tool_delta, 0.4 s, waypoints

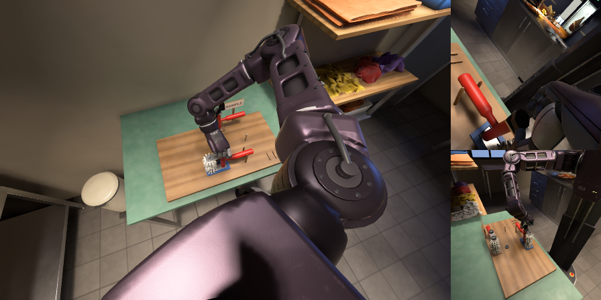R -13 548 287, -1 100 -1, 59 0 -81, 20, tips 14 17 90, 14 62 91, 5 37 62, -8 34 55, -18 33 50. Base. Head -39 62. Camera 711, 0 88 47, 100 0 0

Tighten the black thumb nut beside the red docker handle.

R504500509500501392501i500500500m500500499r500500500l500500500 B500500500
